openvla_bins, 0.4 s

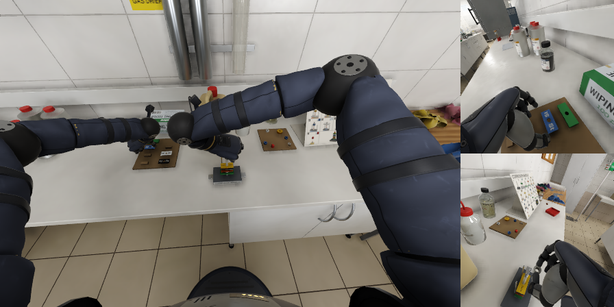R -8 -5 540, -3 36 93, 100 -5 5, 5, tips 19 32 107, 18 59 108, 7 44 66, -10 42 58, -22 40 53. L -403 -37 735, -3 33 94, 100 -6 5, 38, tips 15 -10 124, 15 -83 125, 6 -44 74, -10 -40 66, -21 -39 60. Base. Camera 561, 0 -68 -73

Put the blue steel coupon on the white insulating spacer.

125 121 137 128 128 128 2 128 128 128 128 128 128 128 128 128 128 128 128 128 128 128 128 128 144 128 128 128 103 128 128 128 128 128 128 128 128 128 128 128 128 128 128 128 128 128 128
